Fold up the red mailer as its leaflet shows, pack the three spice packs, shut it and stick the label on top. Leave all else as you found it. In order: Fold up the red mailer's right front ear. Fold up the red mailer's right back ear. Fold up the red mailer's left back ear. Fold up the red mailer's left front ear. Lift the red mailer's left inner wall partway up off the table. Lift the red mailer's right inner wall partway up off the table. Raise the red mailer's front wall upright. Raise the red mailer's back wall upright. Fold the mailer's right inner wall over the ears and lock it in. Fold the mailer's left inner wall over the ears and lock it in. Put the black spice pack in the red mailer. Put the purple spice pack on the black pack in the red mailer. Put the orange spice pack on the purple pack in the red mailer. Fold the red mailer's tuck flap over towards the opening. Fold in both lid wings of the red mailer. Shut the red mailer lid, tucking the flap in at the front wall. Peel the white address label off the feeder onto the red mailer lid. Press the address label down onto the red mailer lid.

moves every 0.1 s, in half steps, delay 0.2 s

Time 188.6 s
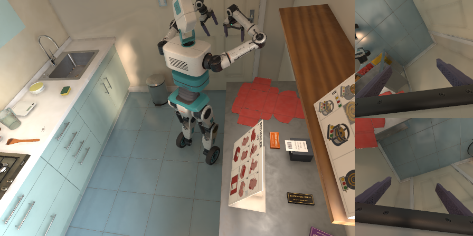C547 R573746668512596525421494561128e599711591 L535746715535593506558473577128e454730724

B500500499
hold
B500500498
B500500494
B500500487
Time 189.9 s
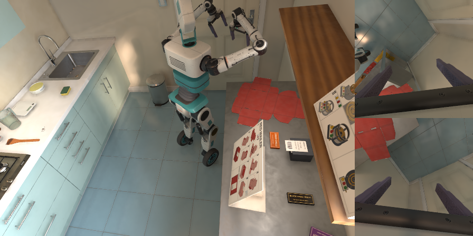C547 R583746650516596523433494574128e595711569 L553746702536593500570473566128e476730725

R500500500500502500500 B500500431
B499500428
R500500498 L500500498 B499500425
B500500422
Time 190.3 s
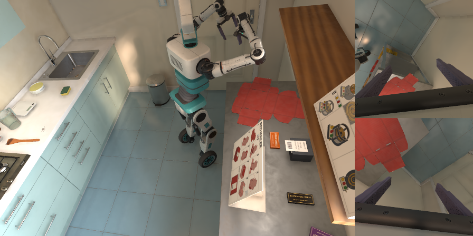C547 R590746627521596519450493586128e586711545 L572746684535593493582473551128e500730721

B500500420
B499500419
B499500419
B500500419
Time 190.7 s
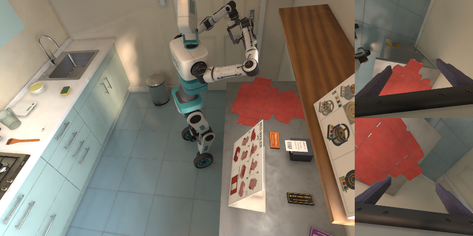C547 R592746597525596514472493596128e569711519 L588746657532593485592473529128e528730711

B500500420
L502500500 B500500422
B500500424
B499500427
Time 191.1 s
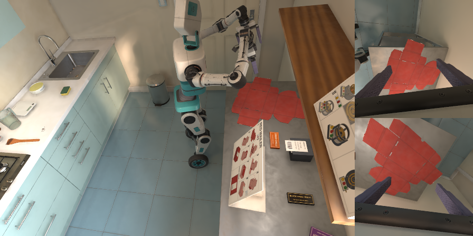C547 R587746567527596507497493600128e545711497 L598746626527594477596473505128e553730693

B499500431
B500501435
L500500502 B500501439
B500500445
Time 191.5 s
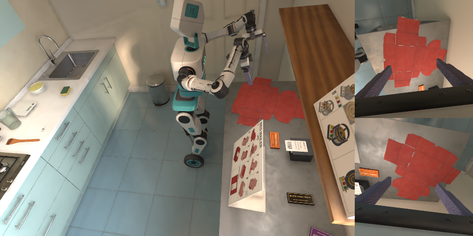C547 R576746541528596501520493598128e519711483 L600746596521594472595473483128e572730672

B500499451
B500500457
B500500463
R502498502 B500500470
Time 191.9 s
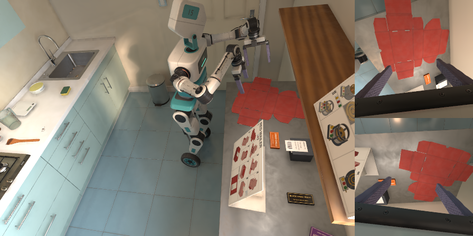C547 R564746524528596496537493593128e497711476 L597746574516593468591473467128e582730653

R502500502 L500500502 B500500477
B500500485
R502500502500498500500 L502500502 B500500492
L502500502
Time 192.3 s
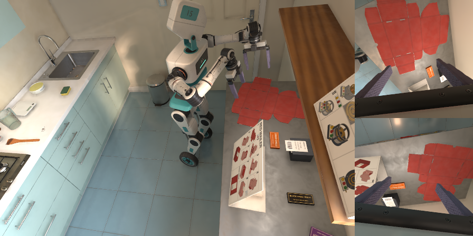C547 R556746515527596493546493589128e485711475 L594746562513593467587473458128e587730642

hold
hold
hold
R503536514502500504460 L503550506499500508480e504512543
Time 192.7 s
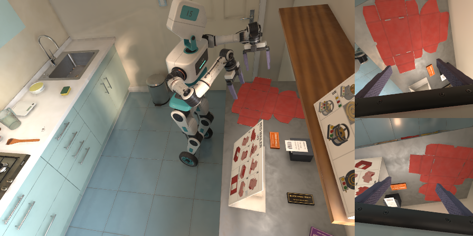C547 R555746514527596493546493589128e483711474 L594746560513593467586473457128e588730641

R505574531505498509460 L509602513496500516500e505528571
R506588537505498511460 L512622517496502518500e500556564
R505586535505498509460 L511618515496502518500e495566550
R505582535505498509470 L507614515496500518500e490566543
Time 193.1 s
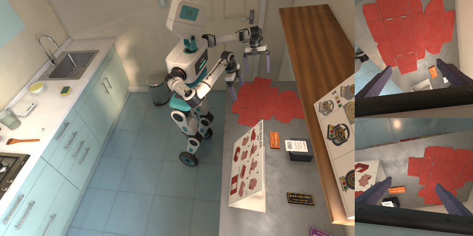C547 R555754518524597495546493589116e486714475 L594757562507594466588477458128e588733649

R505584535505498509500 L508616517496500518500e486566537
R504584537505498509500 L511616515496502518500e483566528
R505584535505498509500 L511618515496502516500e480566524
R505582535505498509500 L509616513496500516500e480556520
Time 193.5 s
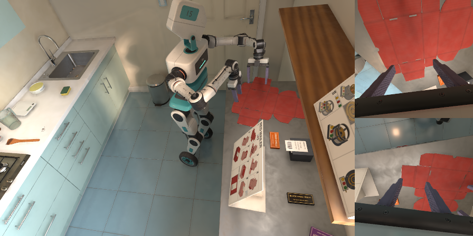C547 R556773526517599499545493589064e491721476 L596783565494593463590489457108e586748659

R505584535505498509500 L509612513499500514500
R505584535505498509500 L505592509499500508500
R505584533505498509500 L502566504
R503584530505498509500 L500540502
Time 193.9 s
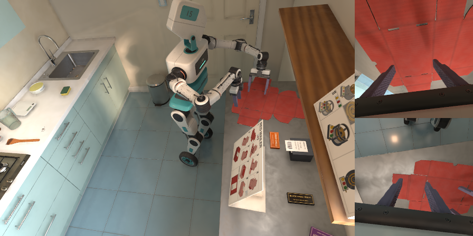C547 R557792534510599502544493590064e498731479 L599809568482590461590499456108e582761663

R504582524503498506500 L500524500500500500500
R503568514502500502500e509530511 L500518500
R502550504e502518504 L500524500
R502526500
